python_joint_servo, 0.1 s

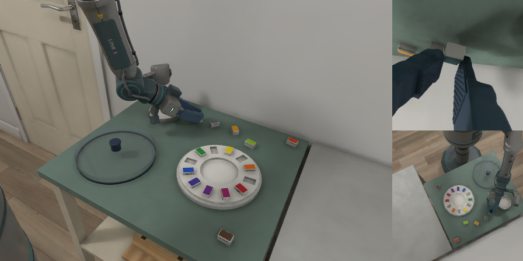R joints 23 64 99 47 -42 -15, 623 -388 818, 41 -71 -57, 87 49 1, 17. Torso joints 236. Base. Camera -150 -476 1336, 79 9 -60, 14 -99 4
arm.servo_j([0.405, 1.110, 1.725, 0.828, -0.737, -0.263])
arm.gripper.move(0.017)
torso.move(0.236)
base.move(0.000, 0.000, 0.000)

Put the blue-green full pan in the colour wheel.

arm.servo_j([0.395, 1.061, 1.765, 0.982, -0.758, -0.302])
arm.gripper.move(0.012)
